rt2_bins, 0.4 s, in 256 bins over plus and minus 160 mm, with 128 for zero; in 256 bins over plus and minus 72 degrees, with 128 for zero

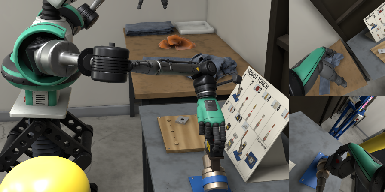R 536 -390 183, 1 0 -100, 2 -100 0, 44, tips 14 15 124, 23 74 126, 6 74 125, -10 43 56, -22 41 51. L 433 401 463, 0 0 -100, -100 0 0, 96, tips 15 12 123, 21 -106 124, 4 -106 125, -13 -107 122, -28 -104 102. Base. Camera 243 -1446 777, 7 92 -38, 100 -9 -2

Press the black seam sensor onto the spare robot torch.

0 128 128 120 128 129 126 178 128 130 127 128 128 128 129 127 127 128 128 128 128 128 128 128 128 128 128 128 128 0 128 128 128 128 128 128 128 128 128 128 128 128 128 128 128 128 128 128
